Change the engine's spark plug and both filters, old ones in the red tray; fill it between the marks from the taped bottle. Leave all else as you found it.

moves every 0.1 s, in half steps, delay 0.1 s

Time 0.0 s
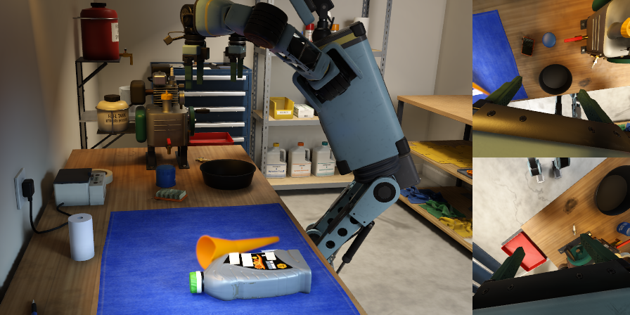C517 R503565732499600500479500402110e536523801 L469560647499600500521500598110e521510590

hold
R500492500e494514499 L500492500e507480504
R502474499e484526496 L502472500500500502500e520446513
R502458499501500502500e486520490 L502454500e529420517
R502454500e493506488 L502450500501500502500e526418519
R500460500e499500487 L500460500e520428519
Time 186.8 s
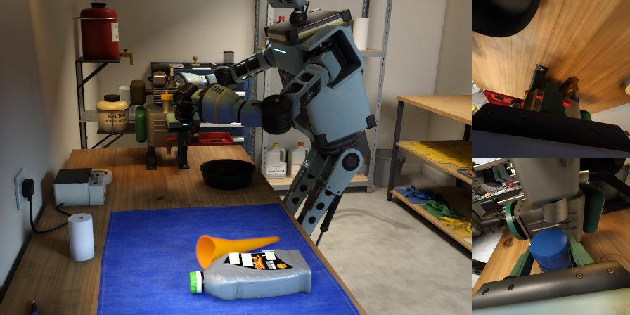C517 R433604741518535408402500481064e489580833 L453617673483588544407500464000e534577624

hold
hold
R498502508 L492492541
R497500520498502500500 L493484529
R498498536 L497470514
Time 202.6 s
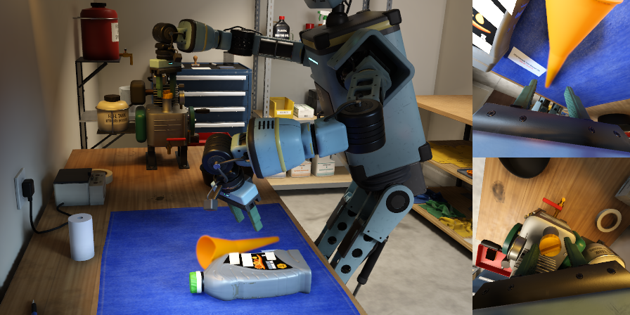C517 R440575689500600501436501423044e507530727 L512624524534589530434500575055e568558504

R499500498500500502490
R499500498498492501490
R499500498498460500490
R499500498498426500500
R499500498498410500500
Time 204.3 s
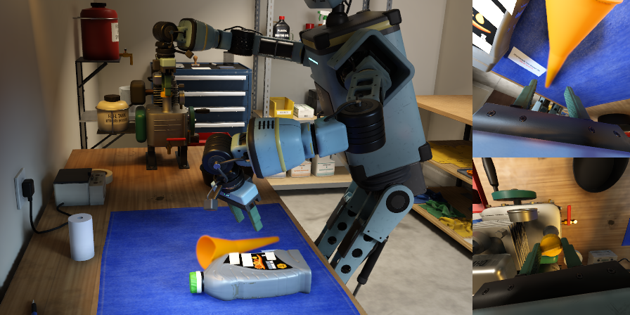C517 R440574689500600500534500406039e507530727 L512624524534589530434500575055e568558504

R528460505
R557462509
R581474515e529484579
R594490518
R602514520
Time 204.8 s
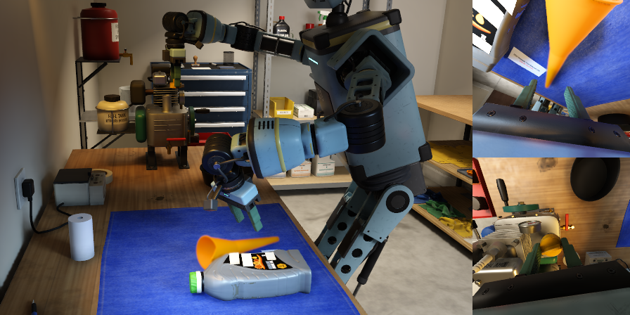C517 R451566691499600500534501406039e511526739 L512624524534589530434500575055e568558504

R610534520
R605556519
R591578515
R571598513
R551610510e523544532
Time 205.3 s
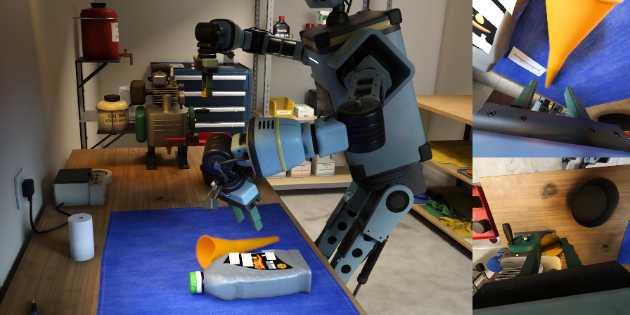C517 R478577696499600500534501406039e522532760 L512624524534589530434500575055e568558504

R535618508e516546520
R521620505e510550511
R509624504e502552499
R500622502
R494618501
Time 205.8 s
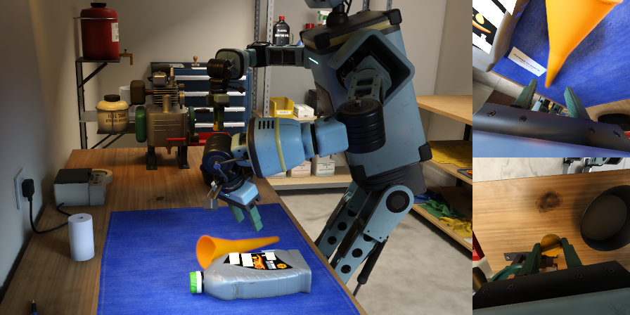C517 R487609698500600500534500406039e525546764 L512624524534589530434500575055e568558504

R490614500
R490596498500500500500
R494578499
R498554500
R500534502
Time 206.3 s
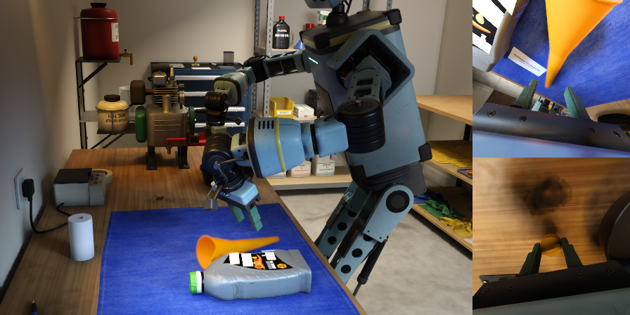C517 R485637697500600500534500406039e524559760 L512624524534589530434500575055e568558504

R500516500
R500506500
hold
hold
L500512500
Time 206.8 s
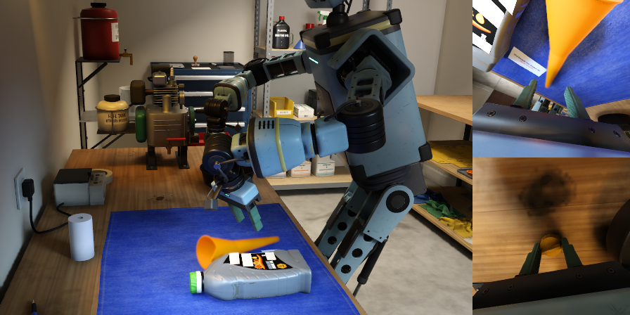C517 R484642698500600500533500406039e524561759 L512624524534589530434500575055e568558504

L500524500
L500538500
L500546500
L502548500
L502544500
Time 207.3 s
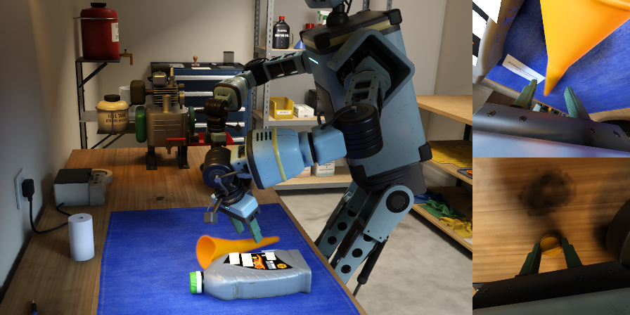C517 R484642698500600500534500406039e524561759 L512633524534589530434500575055e567561505

L502536500
L502526500
L500514500
L500506500
hold
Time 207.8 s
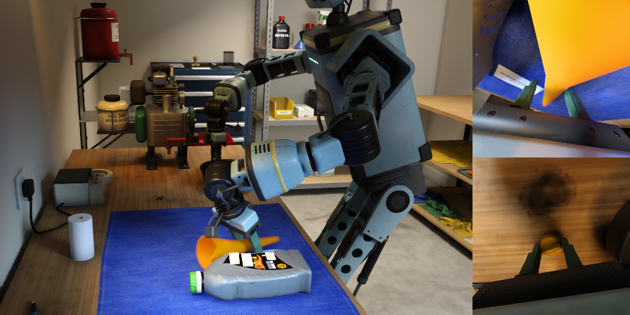C517 R484642698500600500534500406039e524561759 L513641524534589530434500575055e566565507

L500500500500500500497
hold
L500498500500500500497
hold
L500500500500500500497
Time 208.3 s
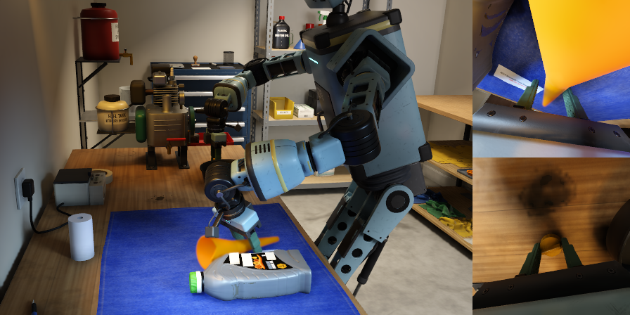C517 R484642698500600500534500406039e524561759 L513641524534589530434500575049e566565506

hold
L498500500500500500497
hold
L500500502500500500497
L500500500
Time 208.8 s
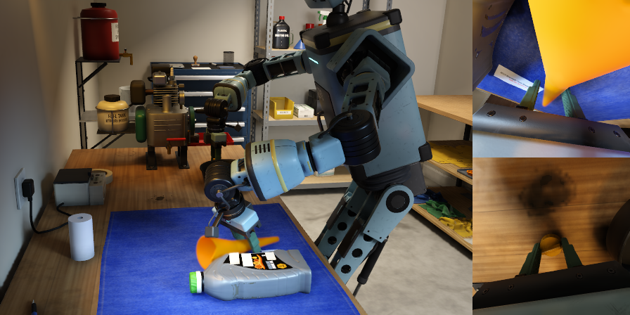C517 R484642698500600500534500406039e524561759 L513641524534589530434500575040e566565507

L500500500500500500497
hold
L500500500500500500497
hold
L498500500500500500497
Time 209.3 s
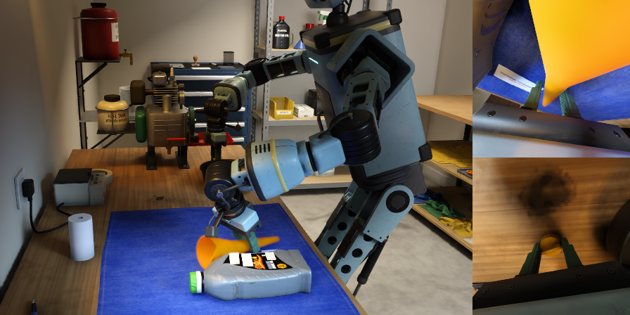C517 R484642698500600500534500406039e524561759 L513641524534589530434500575034e566565506

hold
L500500500500500500497
hold
L500500500500500500497
hold
hold
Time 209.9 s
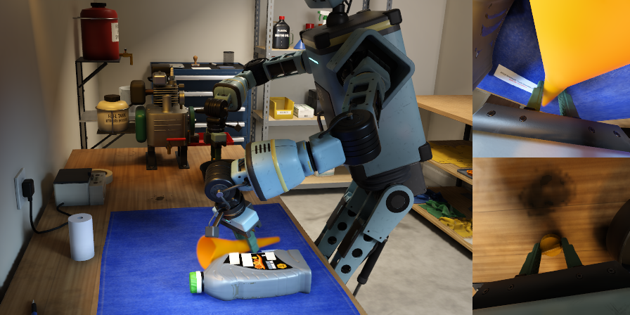C517 R484642698500600500534500406039e524561759 L513641524534589530434500575028e566565506

hold
L500486500
L498470500
L498452500
L500442502
L496436509
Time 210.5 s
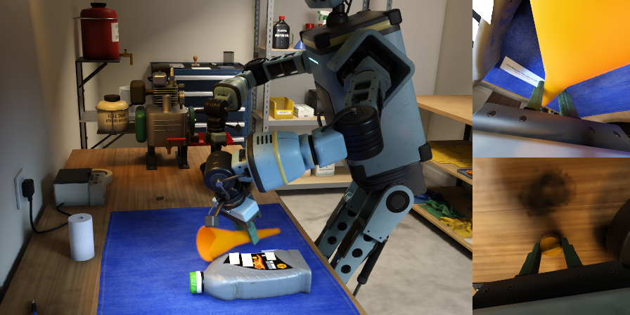C517 R484642698500600500534500406039e524561759 L513633524533589530434500575028e567562505

L489438522503504505500
L478442550509510512500
L467446580514516518500e492490500
L457450597517520523500
L455450602518522527500
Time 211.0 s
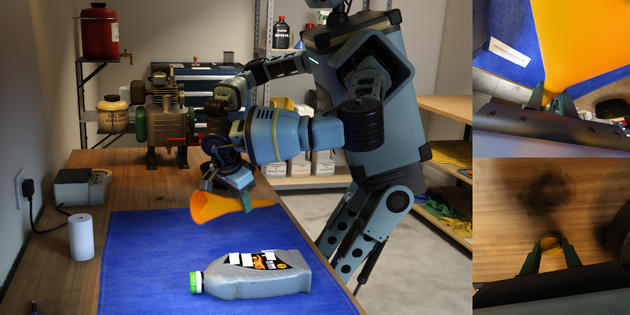C517 R484642697500600500534500406039e524561759 L507617537527590534441487580028e568557504

L455450604516524526500
L455448604514522528500
L454450606514522528500
L455450602514522528500
L455448604513522530500
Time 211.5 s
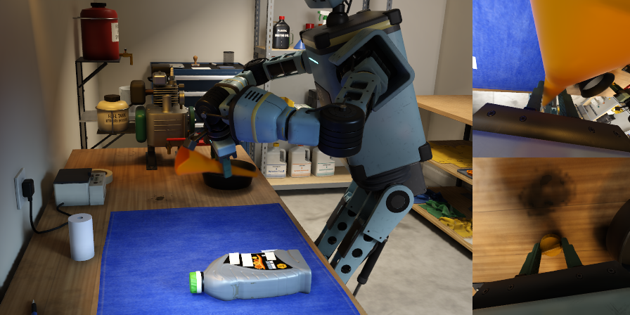C517 R484642697500600500534500406039e524561759 L495603566512590542466463587028e559561508

L455448604512520529500e445512532
L455450604510520529500
L455450602509522531500
L455448604509522533500
L455448602507520532500
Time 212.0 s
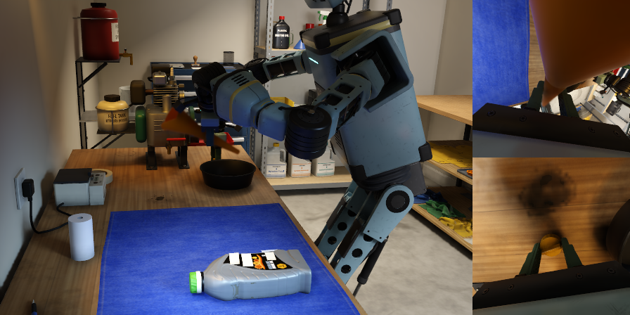C517 R484642697500600500534500406039e524561759 L483589595496586550497450586028e543565518

L455450602505520532500
L455450604505520532500
L455448602504518534500
L455448602502518533500e445482567
L457448603502518533500e447476570
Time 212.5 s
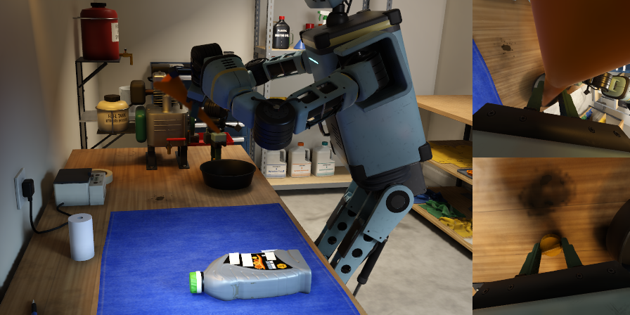C517 R484642697500600500534500406039e524561759 L471574623480580556529450582028e525565536

L455448602500518535500e452476573
L456450600498518534500e455474576
L455446602500516535500e461468579
L455450602498516534500
L454446600496514536500
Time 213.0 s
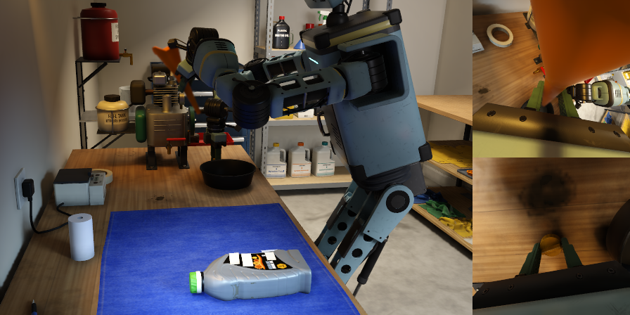C517 R484642697500600500534500406039e524561759 L459560651465572560556465575028e512558557

L454448600496514536500
L456448600496514536500
L456450600494512535500
L455452596494512535500
L461472577496508526500
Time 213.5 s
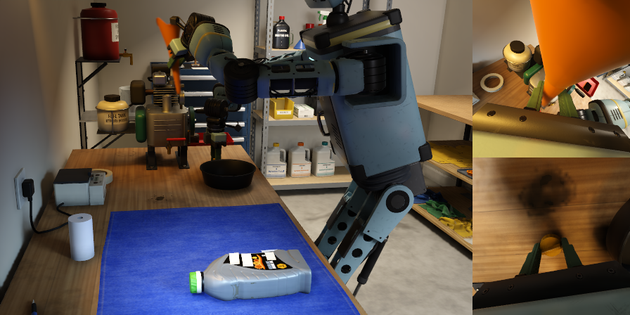C517 R484642697500600500534500406039e524561759 L447545680451562562574491567028e506547582

L469496554498504516500
L474516533498502508500
L479528520499500504500
L487522511
hold
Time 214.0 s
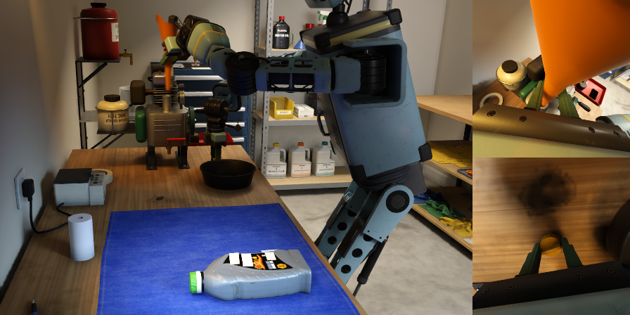C517 R484642697500600500534500406039e524561759 L440547692447557562577501564028e507543596

hold
hold
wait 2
L498502500502500499496
L496506499503500497509e499498496
L495510497503500497500
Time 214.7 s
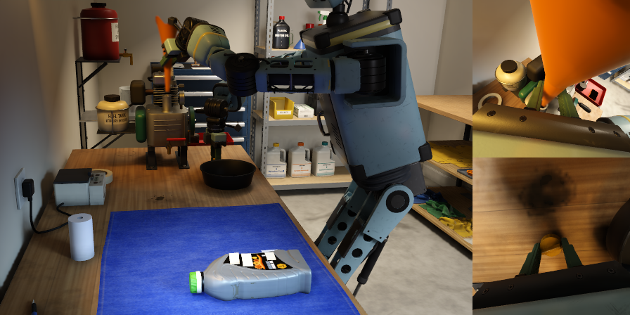C517 R484642697500600500534500406039e524561759 L440547692447557563577500564028e507544596

L495508497503500497500
L496510499
L498510501
L500512502
L500512500
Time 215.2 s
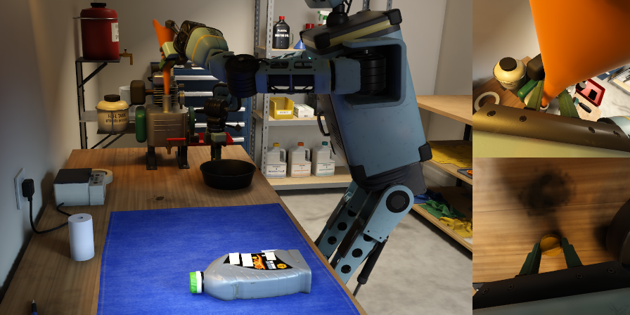C517 R484642697500600500534500406039e524561759 L439550691448557564576497564028e507545596

L500512500
L500512500
L500512500
L498512500
L498512500
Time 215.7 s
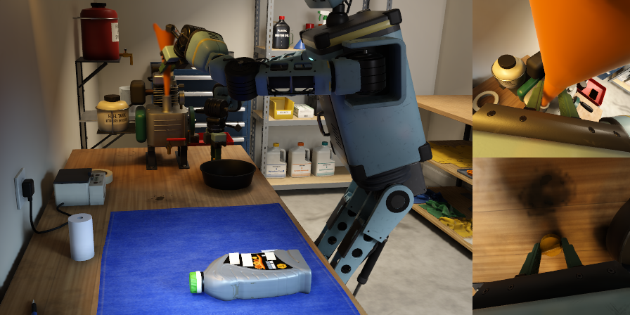C517 R484642697500600500534500406039e524561759 L439553691448557564576497564028e507547595

L498512500
L500512500
L500512500
L500510500
L498510500
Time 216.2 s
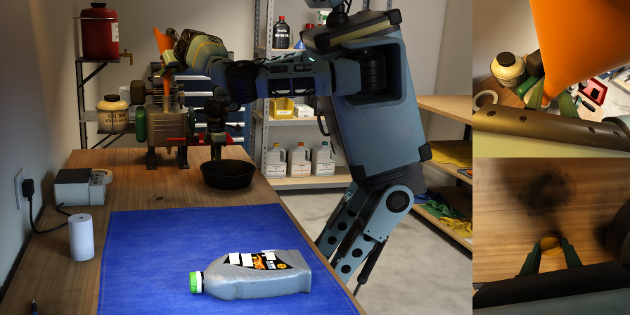C517 R484642697500600500534500406039e524561759 L439556691448557564576497564028e507549595

L498510500
L500512500
L500512500
L500512500
L500512500
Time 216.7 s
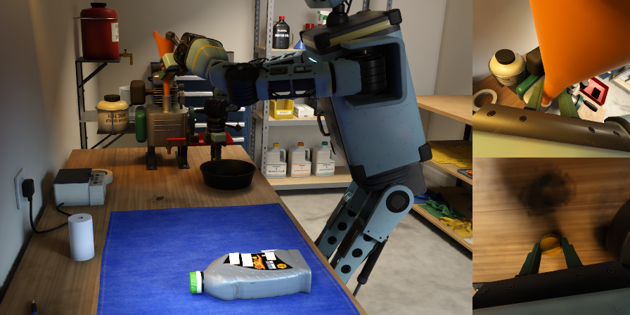C517 R484642697500600500534500406039e524561759 L439559691448557564576497564028e507551595

L500512500
L500510500
L500510500
L500512500
L500512500
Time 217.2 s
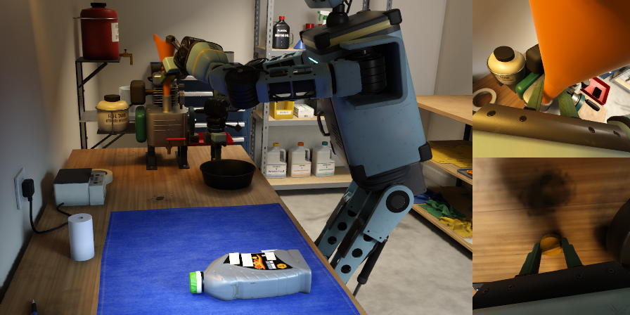C517 R484642697500600500534500406039e524561759 L439562691448557564576497564028e507553594

L500510500
L500508500
L500506500
L500506500
L500506500
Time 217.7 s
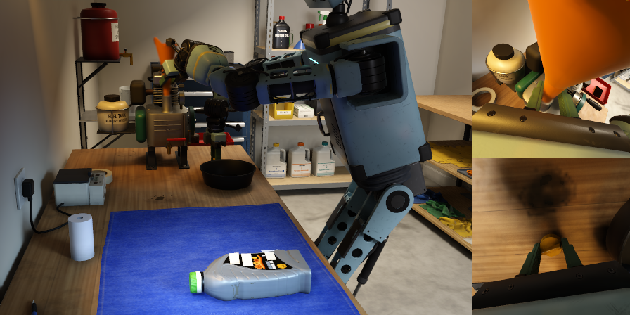C517 R484642697500600500534500406039e524561759 L439564691448557564576497564028e508554594

L500506500
L500506500
L500506500
R500500500500500500500 L500500500
hold
hold
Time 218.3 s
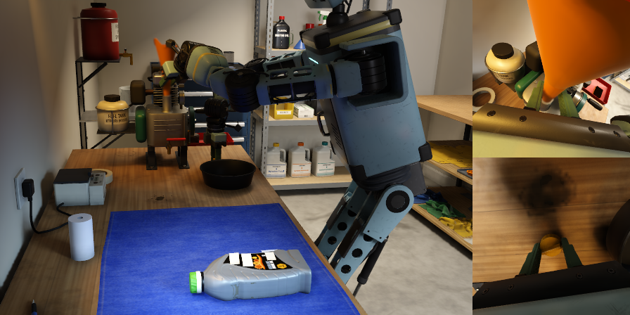C517 R484642697499600500534500406039e524561759 L439565691448557564577497564029e508555594

L500500500500500500509
hold
hold
R500500500500500500519 L500500500500500500526
hold
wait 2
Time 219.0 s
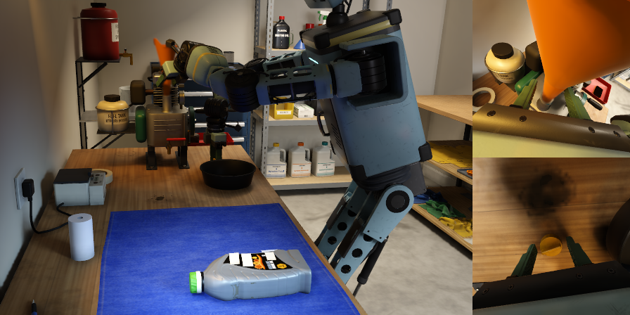C517 R484642697500600500534500406058e524561759 L439565691449557564577497564055e508555594

R500494500 L506500493
R500480500 L514498483
R501462488496500501500 L526494467
R502450464487498501500 L538490451
R504442433477498503500 L544494436500498498500
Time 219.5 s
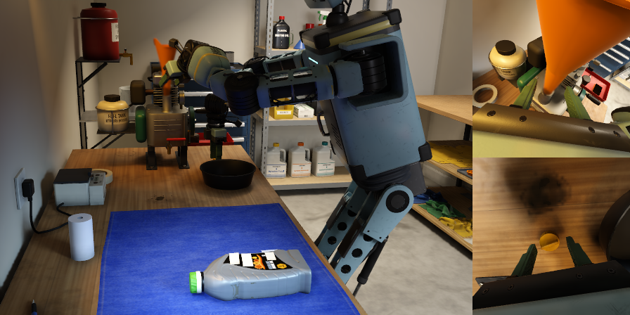C517 R485636696499600498534498406058e524559760 L443564686448557564577498564055e507556589

R508442403464496504500 L540502425499496496500
R512442388458496504500 L531514413498494491500
R515438386456496504500 L524528399497492487500e517518410
R512448414464498504500e495496495 L516526413496492489500e518510426
R507474461e494482499 L508514457
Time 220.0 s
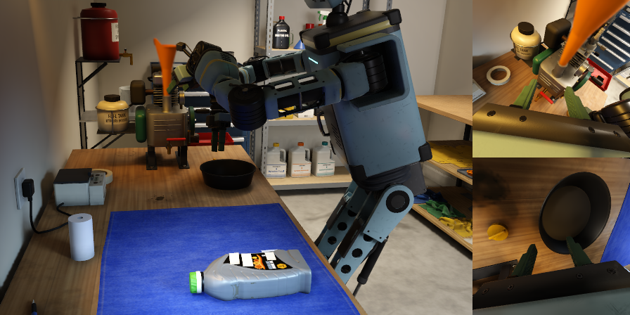C517 R488619669496593464538468413058e523559758 L452567663448561560573494569055e510561567

Re494474501 L502502492
R500498498496500499540e494476501 L500506498499500498515
R507470463482498500540e496484499 L506516456499494494500
R520438423467496500540e497498495 L514528407496490489500
R529418404459496501537e497506493 L519534383495488486500
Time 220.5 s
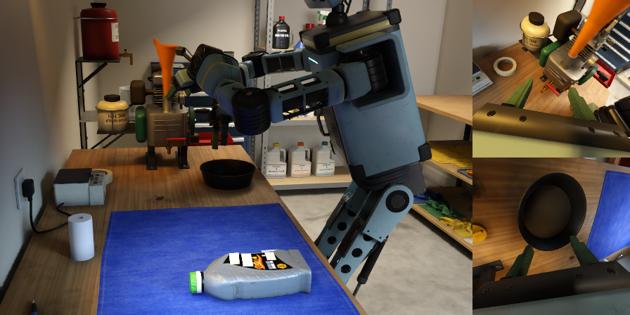C517 R489613661496587452539457419080e522554758 L454571654449564557570492571070e512563560

R532414407455496500500e497510493 L519536383495488486500
R534408416455496498500 L520536388495488486500
R539404421456498496500 L518536387495486486500
R542398426454498493500 L519536385495486488500
R545396432453496491500 L519536383495486488500
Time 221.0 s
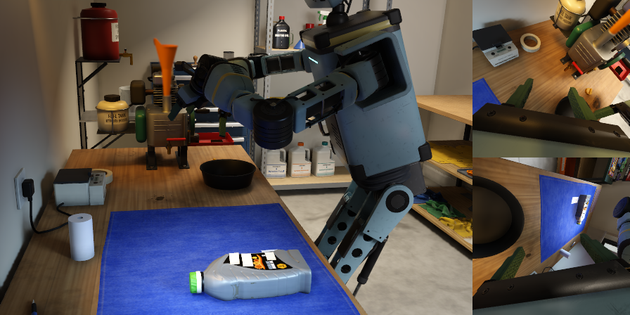C517 R499588637500561420539427444110e521556756 L459580622451573548559487580070e525565537

R545392441451496488500e498518491 L519534385495486486500
R545390449450498486500e496518489 L519536385495486486500
R543384457449500482500 L519536385495486488500e566482440
R542380463446500477500 L521536384495484488500e569478444
R535380473445500473500 L521534384494484490500e567478450
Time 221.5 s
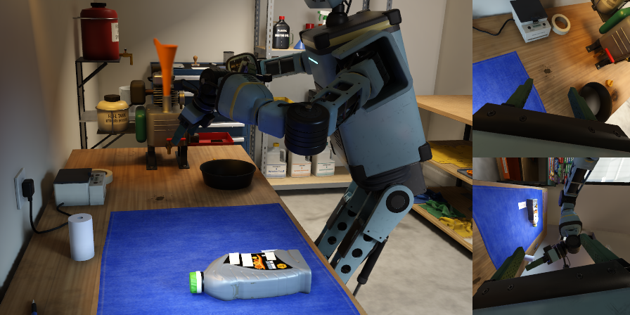C517 R512557623507518402528405485110e520561753 L464590590453580538546485588070e542563518

R525388483444502466500 L519538383495486488500e563478457
R510398494448504461500 L519536385495486488500
R495410503450506459500 L519532385494484490500
R479434509451508454500 L521536384494484490500
R464452514456512451500 L519536383494484490500
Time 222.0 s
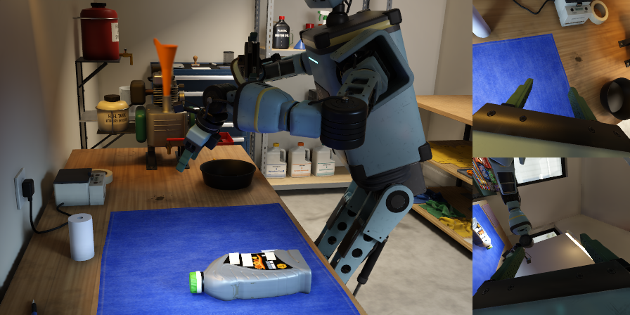C517 R515529621501467405495406532110e518564749 L470599558457586527531486594070e560557507

R449474515461514450500 L519536383494484490500
R439494516463516448500 L519534383492484492500
R432518519466516445500 L521534386492484492500
R427538520470518444500e514554477 L521534384494484492500
R428558518474520445500e516552475 L521534384494484492500
